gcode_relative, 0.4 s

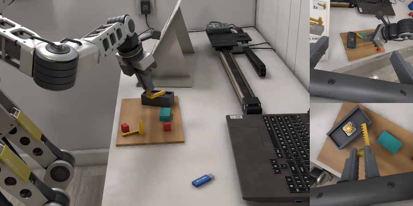R 476 -94 832, 30 23 -92, 60 -80 0, 11. L 374 113 1093, 58 -57 -58, -55 -80 24, 110. Base. Camera 419 -1223 1324, 6 90 -44, 99 -9 -5

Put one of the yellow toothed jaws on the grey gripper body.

T1 G91 G1 X0.8 Y19.4 Z2.0 A0.1 B0.0 C-15.8 S0.1
